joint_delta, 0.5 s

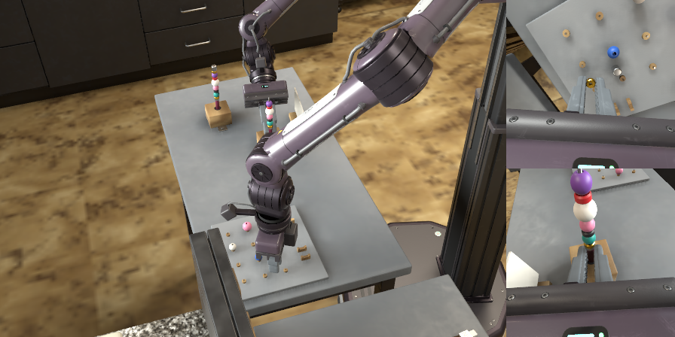R joints 40 15 -66 29 -60 33 -13, 457 -30 58, -9 86 -50, 99 10 0, 9. L joints 67 47 -119 66 -42 2 100, 457 385 40, 0 0 -100, -25 -97 0, 12. Torso joints 931. Base. Camera 450 1227 1067, 3 -74 -67, -100 0 -5

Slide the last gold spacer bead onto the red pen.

R499500501502499499500492 L569485524664411412607488 B500500500
